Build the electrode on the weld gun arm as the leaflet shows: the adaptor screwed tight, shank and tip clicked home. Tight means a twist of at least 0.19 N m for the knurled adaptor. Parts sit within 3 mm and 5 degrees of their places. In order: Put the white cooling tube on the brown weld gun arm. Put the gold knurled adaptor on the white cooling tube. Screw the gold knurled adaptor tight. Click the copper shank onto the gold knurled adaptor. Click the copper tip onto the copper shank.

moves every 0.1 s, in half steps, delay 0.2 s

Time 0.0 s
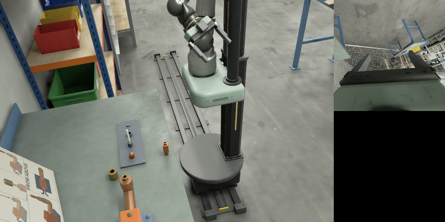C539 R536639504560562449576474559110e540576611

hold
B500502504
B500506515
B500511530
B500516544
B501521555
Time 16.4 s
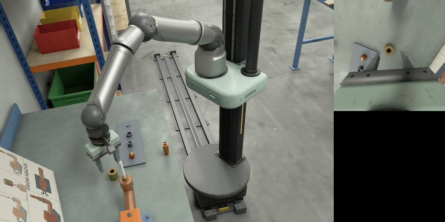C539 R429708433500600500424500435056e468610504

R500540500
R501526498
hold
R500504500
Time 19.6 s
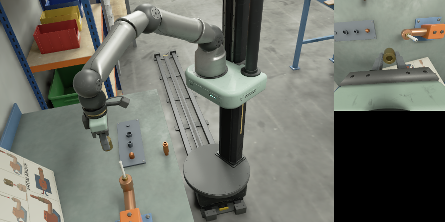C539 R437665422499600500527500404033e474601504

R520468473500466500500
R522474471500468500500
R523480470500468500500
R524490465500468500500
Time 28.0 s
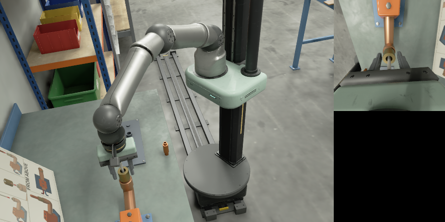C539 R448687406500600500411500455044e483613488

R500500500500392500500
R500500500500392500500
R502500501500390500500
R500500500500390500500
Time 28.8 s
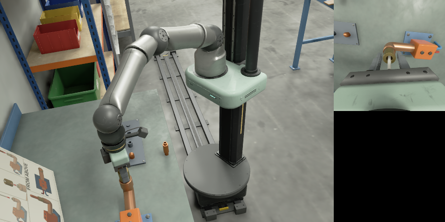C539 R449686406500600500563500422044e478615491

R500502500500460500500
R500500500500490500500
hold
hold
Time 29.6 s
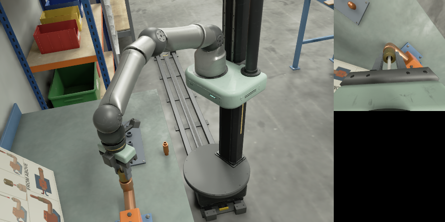C539 R449686406500600500582500443032e477616491

R500500500500526500500
R500500500500570500500
R500500500500600500500e504498498
R500500500500608500500
R500500500500608500500
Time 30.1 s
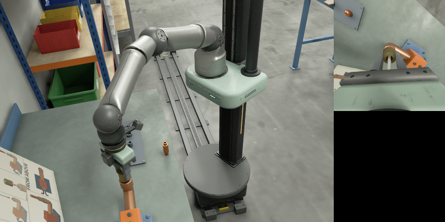C539 R449687406500600500557500418032e478616491

R500502500500608500500
R500502500500610500500
R500502500500610500500
R500502500500608500500
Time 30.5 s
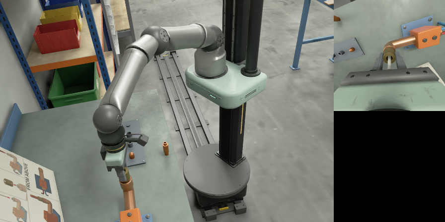C539 R449687406500600500468500405032e480614490

R500502500500608500500
R500502500500610500500
R500502500500610500500
R500502500500610500500
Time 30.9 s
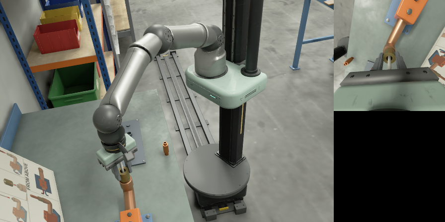C539 R449687406500600500408500460032e483613488

R500502500500610500500
R500502500500608500500
R498502499500608500500
R498502499501608498500
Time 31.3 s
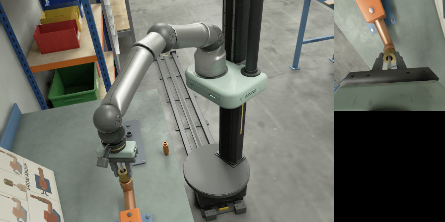C539 R449687406500600500405500532032e487612487

R498502499500610500500
R498502499500610500500
R498502499500610500500
R498502499502608501500
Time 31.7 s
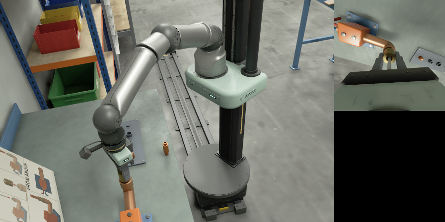C539 R449687406500600500460500592032e490612485

R498502499502608501500
R498502499500608500500
R497502500500610500500
R499502502500610500500
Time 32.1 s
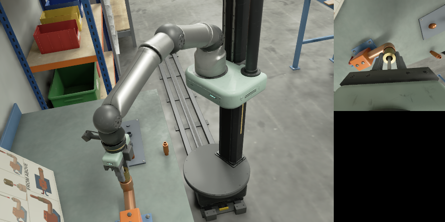C539 R449687406500600500550500587032e493611483

R500502500500608500500
R500502500500610500500
R500502500500610500500e508502494
R499502502500584500500
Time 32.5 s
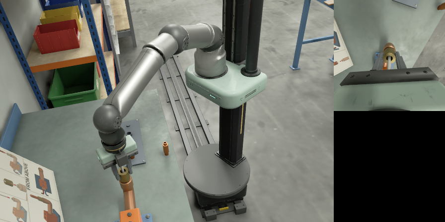C539 R449687406500600499598500520032e497612481

R499502502500540500500
hold
hold
R500502500501500498511
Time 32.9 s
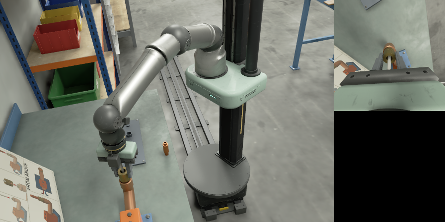C539 R449687406500600499598500482032e497612481

hold
hold
hold
R500498500499492502500
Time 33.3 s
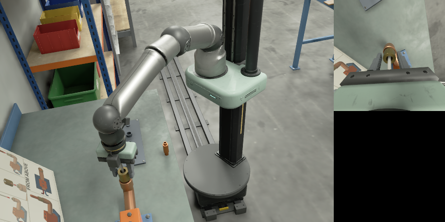C539 R449687406500600500598500482043e497612481

R498498499499452502500
R500498500500412500500
R500500500501394498500
R500500500500390500500
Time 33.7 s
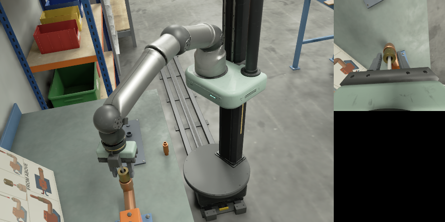C539 R449687406500600500600500507043e496612482

R500500500500392500500
R500500500500392500500
R500500500500390500500
R500500500500392500500
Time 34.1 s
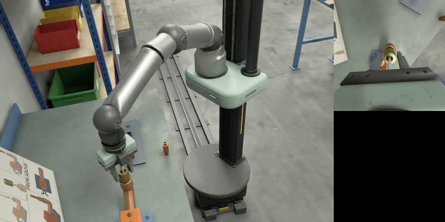C539 R449687406500600500562500578043e493612483

R500500500500392500500
R500500500501390498500
R502500501501390498500
R500500500500390500500
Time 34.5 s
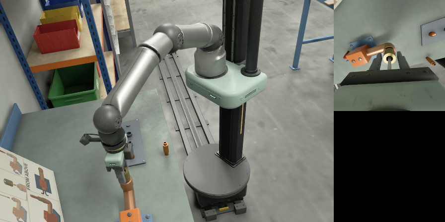C539 R449687406500600500484500599043e490612485

R500500500500392500500
R500500500500392500500
R500502500500392500500
R500500500500390500500
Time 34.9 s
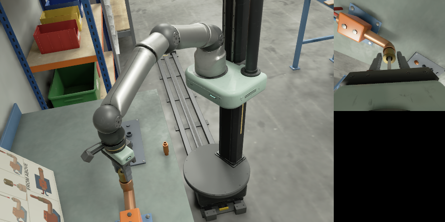C539 R449687406500600500416500554043e487612486

R500500500500390500500
R500500500500392500500
R500500500500392500500
R500500500500390500500
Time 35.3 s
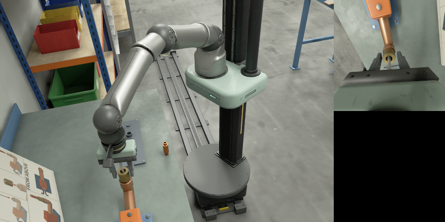C539 R449687406500600500407500464043e484613488

R500500500500390500500
R500500500500392500500
R500500500500392500500
R500500500500392500500
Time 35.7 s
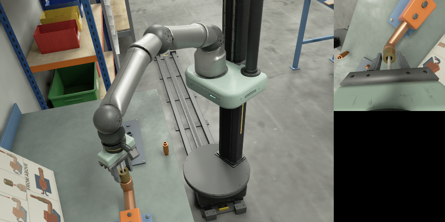C539 R449687406500600500455500411043e481614489

R500500500500390500500e482510509
R501500498500390500500
R500500500500392500500
R500500500500398500500
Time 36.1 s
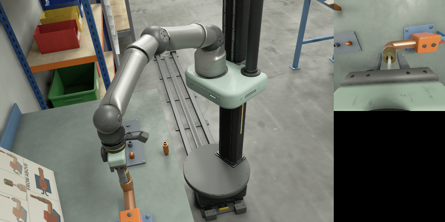C539 R449687406500600500536500407043e478616491

R500502500500438500500
R500500500500480500500
hold
R500500500500500500500
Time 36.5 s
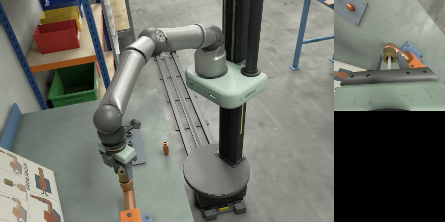C539 R449687406500600500582500442043e476617491

hold
R500500500500500500460
R500500500500500500460
R500500500500500500462
hold
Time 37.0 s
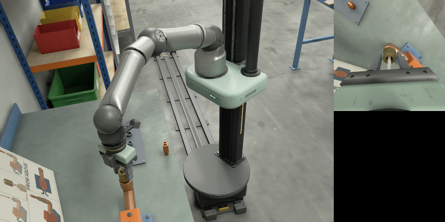C539 R449687406500600500582500443032e477617491

R500500500500508500500
R500500500500546500500
R500500500500588500500
R500500500500606500500
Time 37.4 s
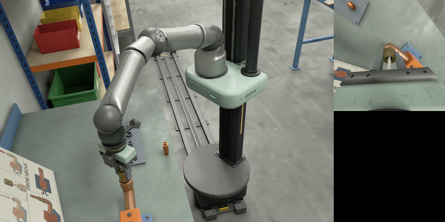C539 R449687406500600500578500437032e477616491

R500500500500608500500
R500500500500608500500
R500500500500610500500
R500500500500610500500
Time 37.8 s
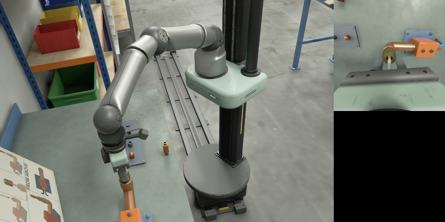C539 R449687406500600500509500400032e480615490

R500500500500610500500
R500500500500610500500
R500500500500608500500e508496496
R500500500502608501500
